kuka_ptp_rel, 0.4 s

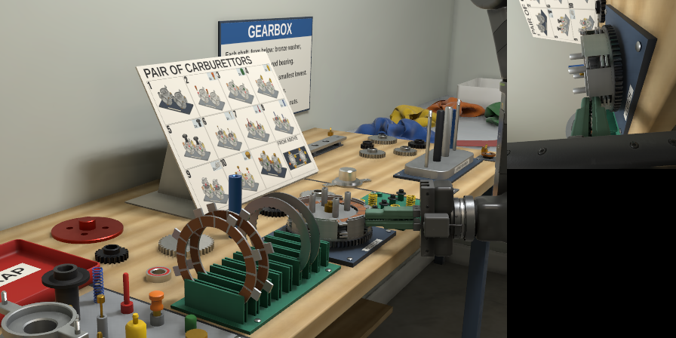R joints 71 69 113 127 87 -92, 394 -316 49, 95 -31 -7, -7 2 -100, 2. Torso joints 499. Base. Camera 713 662 394, -13 -96 -26, -99 13 1

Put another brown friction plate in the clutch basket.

PTP_REL {A1 -0.11, A2 0.26, A3 -0.10, A4 0.19, A5 0.27, A6 -0.06}
GRIP(16.7)
